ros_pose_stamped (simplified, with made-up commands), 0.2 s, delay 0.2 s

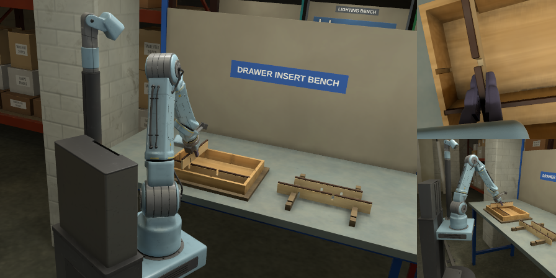R 451 250 958, 52 21 -83, 38 -92 0, 7. Base. Camera -686 -907 1631, 68 65 -35, 71 -70 6
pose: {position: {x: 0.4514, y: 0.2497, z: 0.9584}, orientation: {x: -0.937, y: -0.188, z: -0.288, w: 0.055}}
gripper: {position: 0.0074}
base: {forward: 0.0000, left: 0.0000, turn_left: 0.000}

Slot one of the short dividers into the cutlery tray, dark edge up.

pose: {position: {x: 0.4516, y: 0.2495, z: 0.9527}, orientation: {x: -0.937, y: -0.188, z: -0.288, w: 0.055}}
gripper: {position: 0.0000}
base: {forward: 0.0000, left: 0.0001, turn_left: 0.000}
